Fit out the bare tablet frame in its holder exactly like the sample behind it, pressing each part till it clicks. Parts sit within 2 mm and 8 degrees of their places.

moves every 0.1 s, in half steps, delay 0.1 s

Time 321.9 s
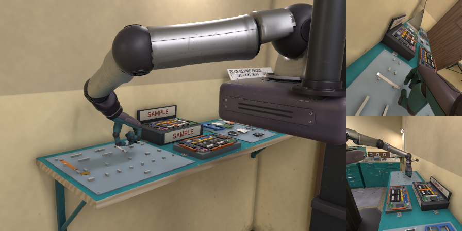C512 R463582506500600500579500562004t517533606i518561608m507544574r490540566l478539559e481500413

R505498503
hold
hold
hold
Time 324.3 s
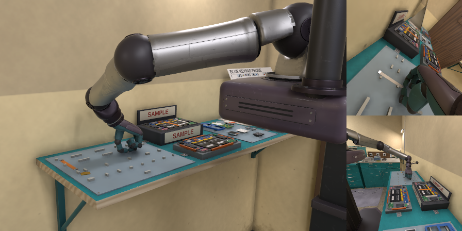C512 R464588507500600500579499562000t517537607i519555608m507544574r490540566l478539559e482504414

Rr500500497
R502496499t501504499i501496499m500500497l501500497
R502490500t500504499m500500497r500500497l500500498
R502482500m500500497r500500497l500500498
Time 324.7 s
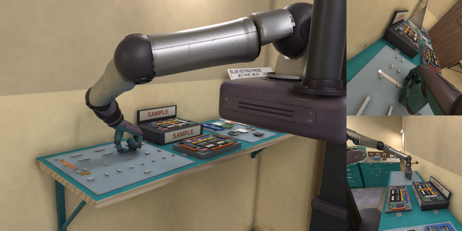C512 R464588507500600500579500562000t518537606i519555608m507544571r490540563l479540557e482504414

R502474500m500500497r500500497l500500498
R502470499
R502466499m500500497r500501498l500501498
R502468499
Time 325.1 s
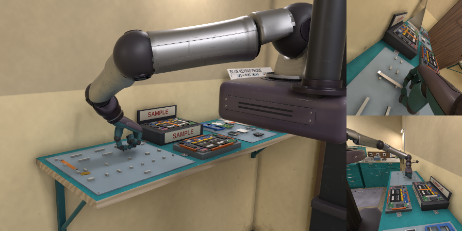C512 R464585507500600500579500562000t517537606i519555608m507544568r490540560l479540554e482501413

R504470501
R504480501m500501498r499501498l500501499
hold
hold
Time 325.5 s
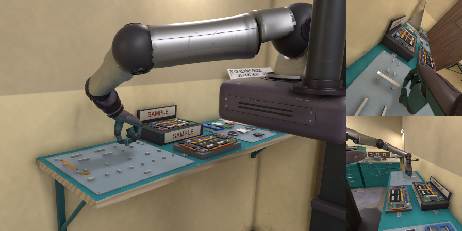C512 R464580507500600500579500562000t517537606i519555608m507544565r490541558l478541553e481499413

hold
R517474504
R537454509e499476485
R568444517500498502500e498466481
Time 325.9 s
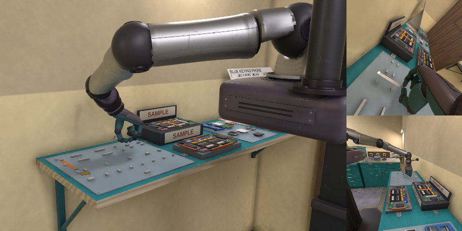C512 R466577507500600500579500562000t517537606i519555608m507545564r490541558l478541552e481497412

R598452522e500468482
R625462529500498500500
R642470535500498500500
R651482537500496500500
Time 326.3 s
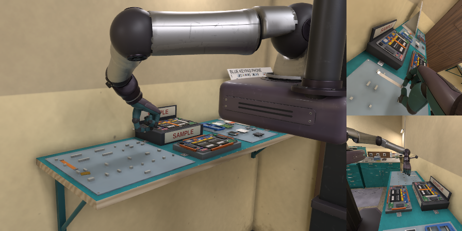C512 R484570512500600500578500563000t517537606i519555608m507545564r490541558l478541552e481491410

R653486538e495470528
R654492536500496500500
R654494536
R654496536500496498500
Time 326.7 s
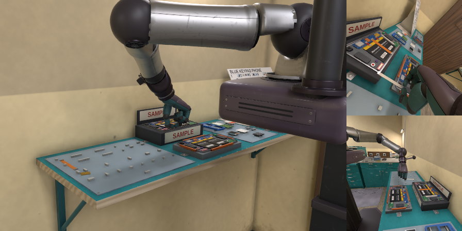C512 R510568518499600499576501565000t517537606i519555608m507545564r490541558l478541552e480484417

R654500536e502458593
R654504536502496500500e508454609
R652510535e519448630
R640518534502498500500
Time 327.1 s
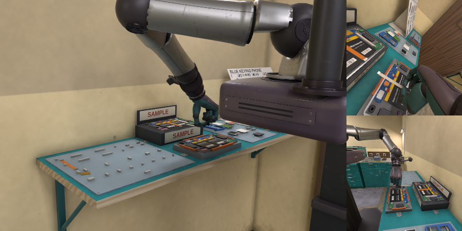C512 R535569525499600500575501566000t517537606i519555608m507545564r490541558l478541552e481476435

R623526528500498498500
R592542521
R563550513
R533540506t501504498i500495497r500501500
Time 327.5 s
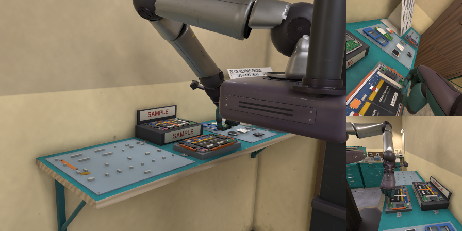C512 R552574529500600500574501567000t517537606i519555608m507545564r490541558l478541552e487469453

R516522502
hold
hold
hold
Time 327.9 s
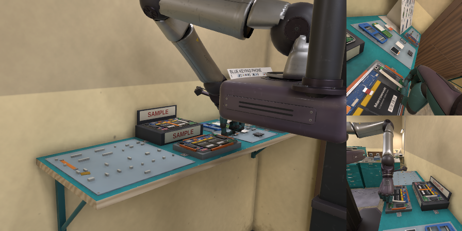C512 R554578529500600500574500567000t518537606i519555608m507545564r490542558l478541552e490468461

hold
Rt501502499i501497498m500500501
Rt500502499m500499502r500500501l501499501
R500500498m500499503r500499502
Rl501499502
hold
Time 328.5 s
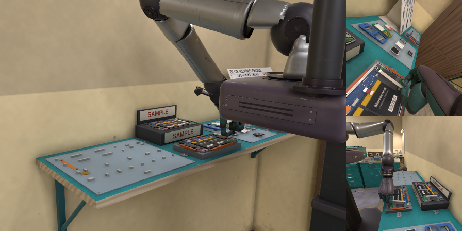C512 R554578529500600500574500567000t518536607i519554608m507544567r490542559l479541553e490468461

hold
R502500500
hold
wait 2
R502508500501490502500e512488517
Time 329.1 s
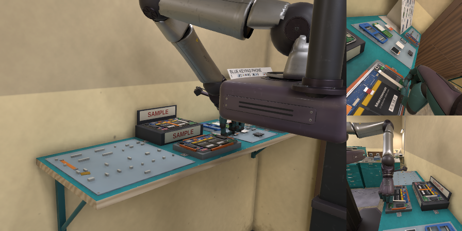C512 R554578529500600500574500567000t518536607i519554608m507544567r490541560l479540554e490469461

R504516499500484500500e502512509
R506518499500482500500e492532498
R506514499e489538493
R504508501e491524494
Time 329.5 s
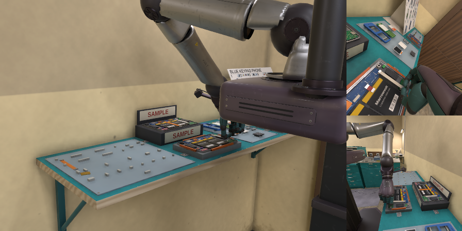C512 R554581529500600500569500573000t518536607i519554608m507544567r490541560l479540554e490472461

Re498510500
hold
hold
R502500499t500502499i500498499m500500501
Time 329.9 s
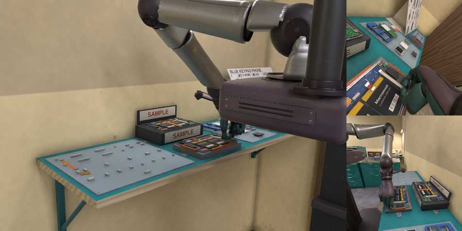C512 R555582530500600500568500574000t518536607i519554608m507544567r490541560l479540554e489473461

Rt500501500i500499500m500500501
Rt500499500i500501500m500500499
R502498499t500496500i500504500m500500499
hold
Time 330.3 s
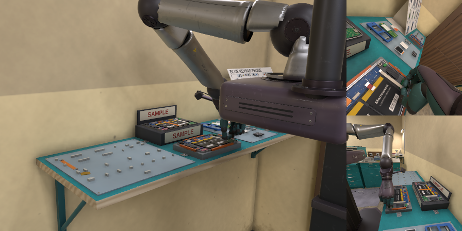C512 R555582529500600500568500574000t518535607i519556608m507544567r490541560l479540554e489473461

Rt500498500i499505500m500500503r500500502l500500502
Rm500500505l500499503
Rm500500506l500498503
Rr500500502l500499503
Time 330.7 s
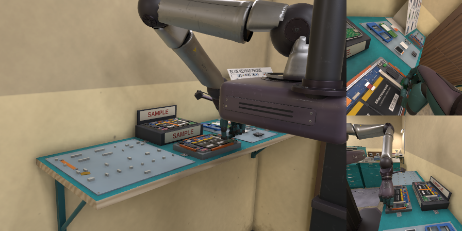C512 R555581529500600500568500574004t518533607i518560608m507543571r490541562l478539557e489473461

Rr500500502
R502498500m500500501r500500502e501494502
R502494500r500500502l501500501e503490503
R502488500e505482503
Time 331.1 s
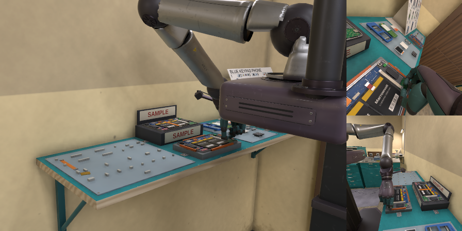C512 R554581530500600500568500574004t518533607i518561608m507543573r490541564l478539559e489473461

R502480499e506472501
R502474499r500499501e506466499
R502480499e504474499
Rr500499501e504486501
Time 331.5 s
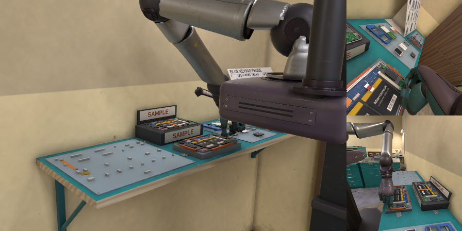C512 R554578529500600500568500573004t518533607i518561608m507543574r490541565l479539559e490469461

Re503494503
hold
hold
R502498499500492500500t500493500i499507500
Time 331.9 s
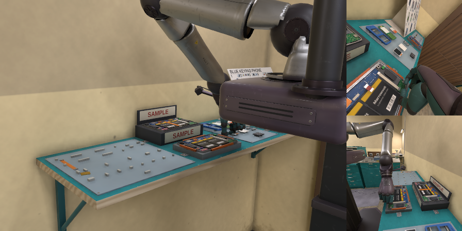C512 R554577530500600500568500574004t518533607i518561608m507543574r490540566l479539559e491468461

R500496502500482500500t500492500i499508500
R497496505500466500500
R491498510502452500500
R488500514502436500500
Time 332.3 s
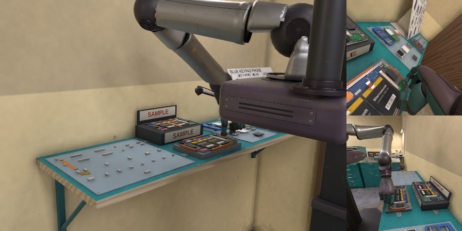C512 R554577530500600499555501583015t517526607i517568608m507543574r490540566l479539559e485481454

R486502517502426500500
R487502518502422500500
R487504518501422502500
R487506518501422502500
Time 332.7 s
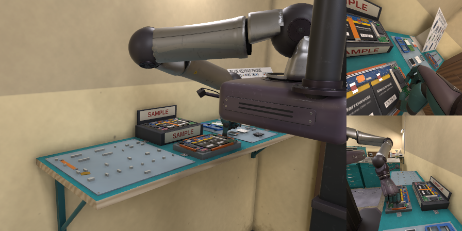C512 R551578533500600500520500598016t518525607i517569608m507543574r490540566l479539559e485498451

R488508516501422502500
R488508516500422500500
R488508514500422502500e543562552
R488510514500428502500e542542556
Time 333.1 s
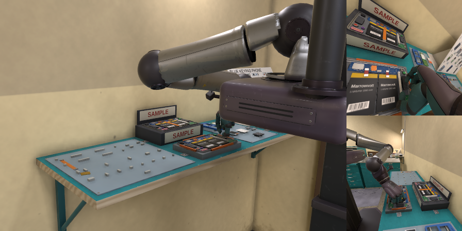C512 R548579536501600500469500595016t518525607i517569608m507543574r490540566l479539559e491515458

R493512511500438502500e535512560
R496510507500454502500e524488553
R499508506501470502500e515480541
R500506502501484502500e509488523
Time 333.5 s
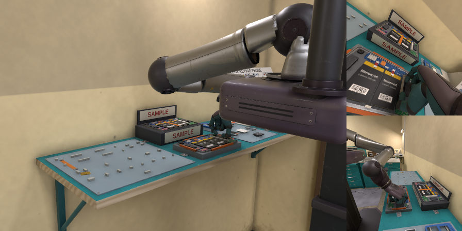C512 R547581538500600500443500582016t518525607i517569608m507543574r490540566l479539559e496517465

hold
R500500500500498500500
hold
hold
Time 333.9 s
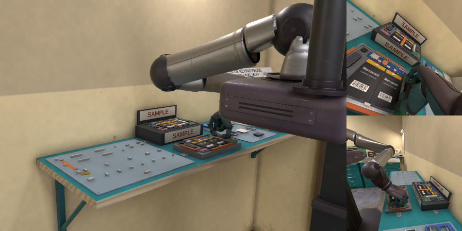C512 R547581538500600500439500579016t518525607i517569608m507543574r490540566l479539559e497515468

hold
R502502499
R500504498
R500508498
R500506498
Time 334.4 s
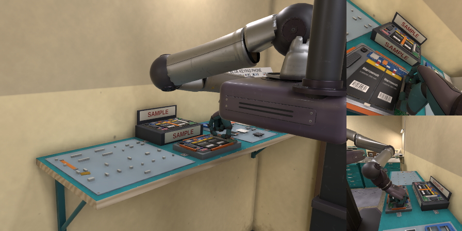C512 R547582538500600500439500579016t518525607i517569608m507543574r490540566l479539559e497515468

R502506499500502500500
R502506499
R502510499
R502518499t499500500
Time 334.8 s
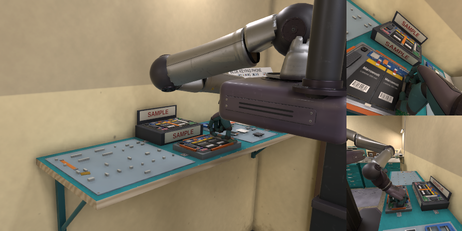C512 R547583538500600500440500580016t518525606i517568607m507543574r490540566l479539559e497516468

R502526499e503504503
R502534499e504496509
R502534500e505490514
R502530500t500502501i500498501e503486513
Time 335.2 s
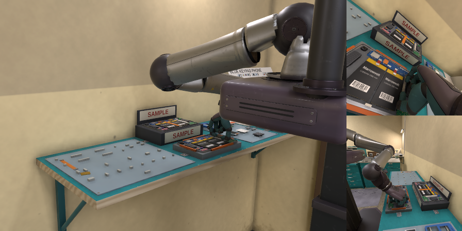C512 R547583538500600501440499580016t517526605i517569606m507543574r490540566l479539559e497514469

R502518500498500500500t501508499i501493499m500500498r500500498l500501498
R502504500t501514497i502487496m500500497r500500497l501500497
R501498502t501516496i502486496m500500497
R501492502t501510498i501491498m500500497r500500497l501500497
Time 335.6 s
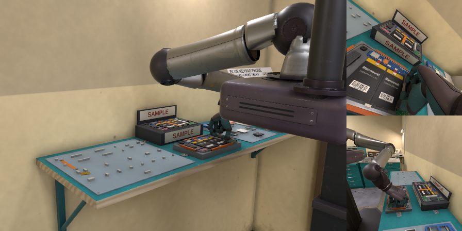C512 R547583538500600499441501580005t518532604i519561604m507544571r490540564l479539557e496511470

R501474502t499490504i498510505m499500502r500500502l500500502
R504456501m499499503r500500502l500500502
R504460499i498511504
Rm500500502r500500502l500500502
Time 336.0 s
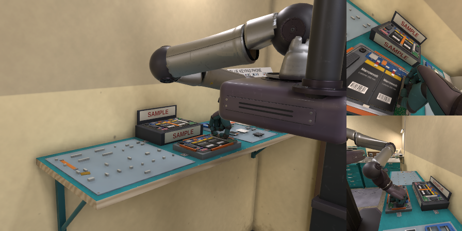C512 R547579539500600500440500580012t517528606i517566607m506543573r490540565l479539558e496508471

hold
hold
hold
R488494491500506500500t500503499i500497499
R470490480500512500500t501513495i502488495m500500498r500501498l500501498e473490458
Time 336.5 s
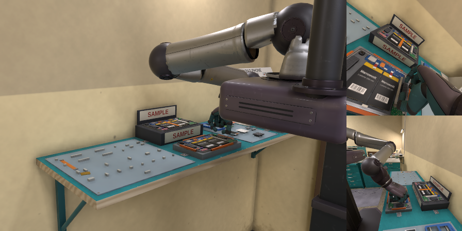C512 R547577538500600500440500580015t517526607i517568608m506543574r490540566l479539560e495507470

R439490462500522500500t501505498i501496498m500501500r500501500l500500499
R414492446500530500500t502514494i502488494m500500498r500501498l500500498
R392494430500538500500t500497501i500500501m500500501r500500501l500500501
R378496418500544500500t501507498i502490497m500500499r500500498l500500499e439426322
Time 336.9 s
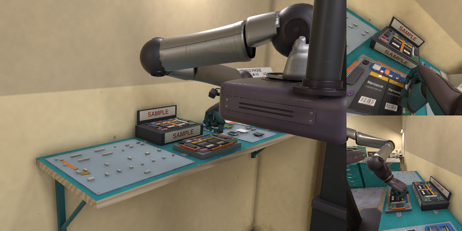C512 R538576534500600500449500586003t518534604i518561604m506543573r490541565l479539558e489503459

R371500415500548500500t499492504i498506505m500500502r500499501l500500501
R369502412500550500500
R369502414500550500500i498508504
R369504414500548500500r500500501
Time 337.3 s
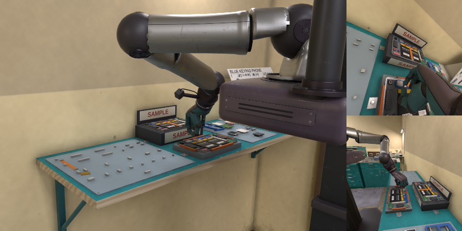C512 R517576520499600500474500597004t518533605i518560607m506543574r490540565l478539559e480489429

R368504416500548498500
R368504416500548498500
R365500419502548499500e552332575
R363496421502548500500e543384583
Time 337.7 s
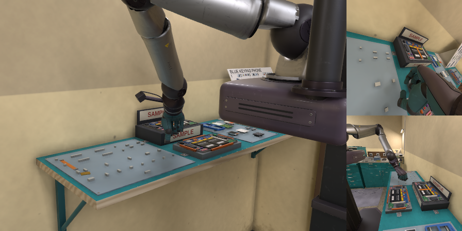C512 R492578503500600499507501600008t517530606i518563608m506543574r490540566l478539559e486456421

R366496417500550500500e527440566
R369502412498550500500e511484556
R372506411499550498500e497516555
R371506413499550498500e486542556
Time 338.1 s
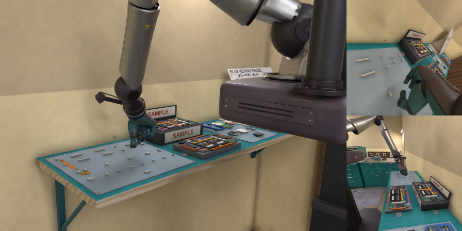C512 R468578489499600501534500594008t517530606i518563608m506543574r490540566l478539559e489449431

R371508415498550500500e479564559
R373508415498548500500e474586553
R383508424500544500500e472600536
R399510434500540500500e475608527
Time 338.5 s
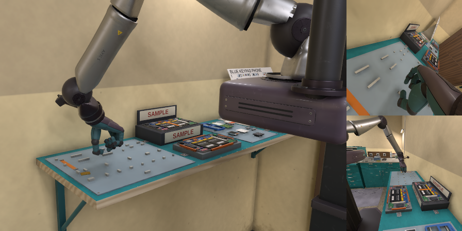C512 R445580474500600500560500580008t517530606i518563608m506543574r490540566l478539559e485462440

R426512451500530502500e481592512
R452512468500520502500
R475508484500510502500
hold
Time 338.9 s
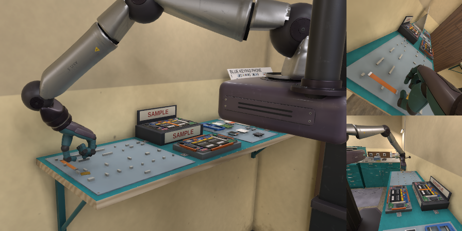C512 R432582466500600501573499569008t517530606i518563608m506543574r490540566l478539559e482475441

hold
hold
hold
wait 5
R504496501
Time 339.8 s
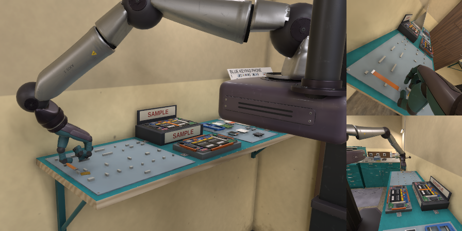C512 R431582466500600500573500568008t517530606i518563608m506543574r490540566l478539559e482476441

hold
hold
hold
R504510499
R506522499
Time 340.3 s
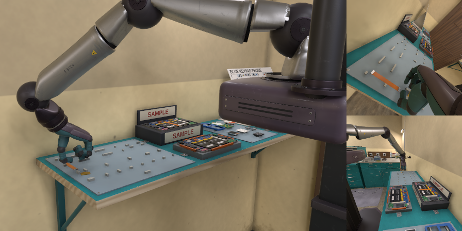C512 R431582466500600500573500568008t517530606i518563608m506543574r490540566l478539559e482475441

R506530499
R504528499
R502522500
R502516500
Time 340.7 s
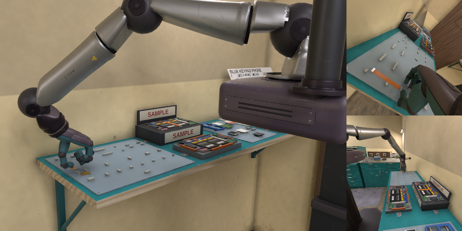C512 R432587466500600500573500568008t517530606i518563608m506543574r490540566l478539559e482479441

hold
hold
hold
Rt500505500i500495500
hold
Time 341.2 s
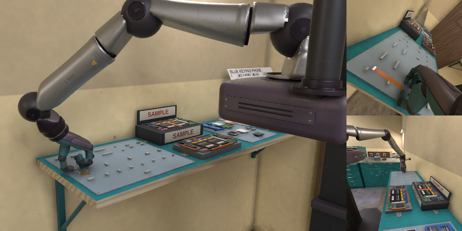C512 R432588466500600500573500568008t517530606i518563608m506543574r490540566l478539559e482481441

hold
Rt500502500i500495500
Rt500501500i500495500
Rt500502500
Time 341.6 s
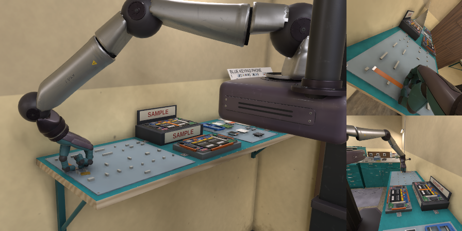C512 R432588466500600500573500568001t517535606i518558608m506543574r490540566l478539559e482480441

Rt500500499i500499499r500500499
Rt501502498i501497498m500500497r500500497l501501498
R502500499
R502494499t501504498i501496498m500500497r500500497l501500497
R502488499m500500497r500500497l500500498
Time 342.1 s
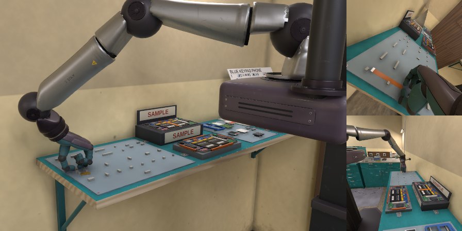C512 R432588466500600500573500568001t518534606i519557608m506543571r490540564l479540557e482480441

R502482500m500500497r500500497l500500498
R504476501m500500497r500500497l500500498
R504470501m500500497l500501498
R502466500
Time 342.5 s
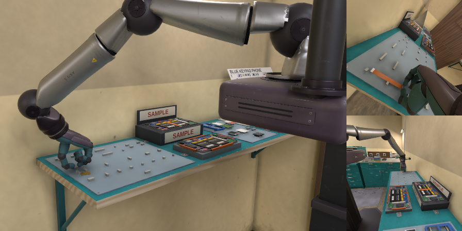C512 R432586466500600500573500568001t518534606i519557608m506543568r491540560l479540555e482477441

R502466500m500501497r500501498l500501498
R502468500
hold
Rr499501499
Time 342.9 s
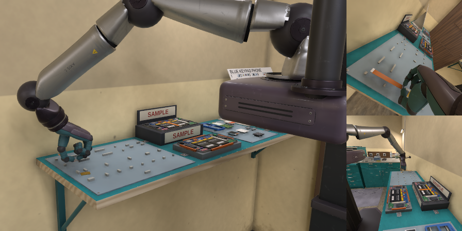C512 R432581466500600500573500568001t518534606i519557608m506544565r491541558l479541553e483473442

hold
hold
R519490507
R538484513
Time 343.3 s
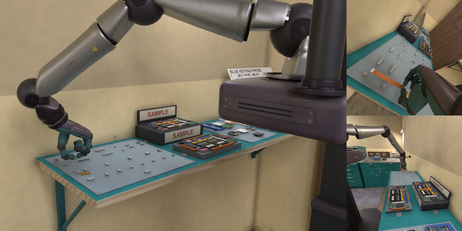C512 R432580466500600500573500568001t518534606i519557608m506544565r490541558l478541552e483473442

R567480529e518438519
R595482540e527424525
R621486552498502500500e536416531
R638488559
